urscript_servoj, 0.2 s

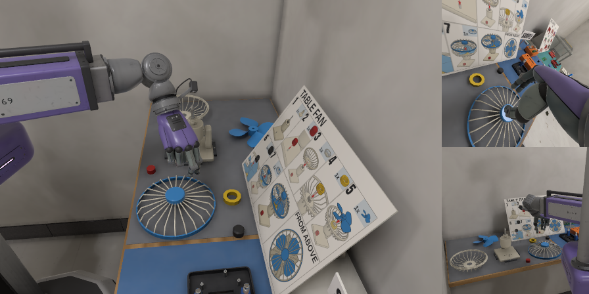R joints -43 87 15 -38 -86 90, 503 274 132, 1 0 -100, 72 -69 1, 40, tips 15 20 122, 24 75 123, 6 75 123, -8 31 78, -18 32 70. Torso joints 709. Camera 718 -220 596, -21 77 -61, 96 27 1
servoj([-0.7568, 1.5156, 0.015, -0.6591, -1.4923, 1.5731])
rq_move(144)
set_thumb([0.015, 0.020, 0.122])
set_index([0.024, 0.075, 0.123])
set_middle([0.006, 0.075, 0.123])
set_ring([-0.008, 0.031, 0.078])
set_little([-0.018, 0.032, 0.070])
set_torso([0.709])

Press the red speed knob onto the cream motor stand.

servoj([-0.8517, 1.4798, 0.013, -0.6432, -1.5694, 1.7200])
rq_move(143)
set_ring([-0.009, 0.031, 0.078])
set_little([-0.018, 0.032, 0.071])
